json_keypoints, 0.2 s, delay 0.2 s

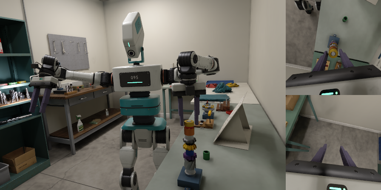R 571 -381 1120, 46 -7 -88, -14 -99 0, 56. L 545 328 1055, 0 0 -100, -17 98 0, 49. Base. Camera 1312 314 1325, -96 -22 -19, -21 98 -7
{"right": {"points": [514.8, -373.4, 1226.2, 576.0, -343.5, 1120.3, 565.1, -419.2, 1120.3]}, "left": {"points": [545.5, 327.6, 1174.9, 539.4, 361.9, 1054.9, 551.4, 293.7, 1054.8]}, "base": [0.0, 0.0, 0.000]}

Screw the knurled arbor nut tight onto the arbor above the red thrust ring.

{"right": {"points": [514.7, -373.5, 1226.1, 575.8, -343.6, 1120.1, 565.0, -419.3, 1120.1]}, "left": {"points": [544.5, 327.7, 1175.1, 515.2, 344.6, 1054.9, 575.3, 310.4, 1055.3]}, "base": [-0.1, 0.0, 0.000]}
